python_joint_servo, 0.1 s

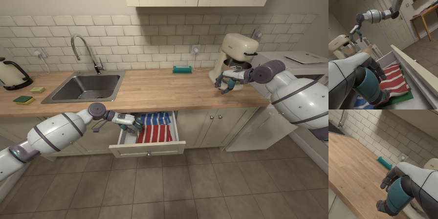R joints 51 61 -17 106 61 -58 10, 757 -420 1045, 24 8 -97, 94 25 25, 37, tips 21 29 153, 30 87 154, 6 86 154. L joints 65 54 -58 100 113 -55 -69, 616 138 850, 0 -33 -94, 0 94 -33, 30, tips 21 -33 153, 30 -83 155, 6 -83 154. Torso joints 482. Base. Head -5 45. Camera 196 -7 1448, 70 -6 -71, -9 -100 0
right.servo_j([0.895, 1.073, -0.304, 1.855, 1.068, -1.019, 0.178])
right.gripper.move(0.037)
right.move_thumb(0.021, 0.029, 0.153)
right.move_index(0.030, 0.087, 0.154)
right.move_middle(0.006, 0.086, 0.154)
left.servo_j([1.128, 0.934, -1.014, 1.751, 1.979, -0.959, -1.207])
left.gripper.move(0.030)
left.move_thumb(0.021, -0.033, 0.153)
left.move_index(0.030, -0.083, 0.155)
left.move_middle(0.006, -0.083, 0.154)
torso.move(0.482)
base.move(0.000, 0.000, 0.000)
head.move(-0.086, 0.785)

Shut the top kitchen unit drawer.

right.move_thumb(0.021, 0.030, 0.153)
left.servo_j([1.170, 0.970, -1.012, 1.793, 1.977, -0.972, -1.135])
left.move_middle(0.005, -0.084, 0.154)
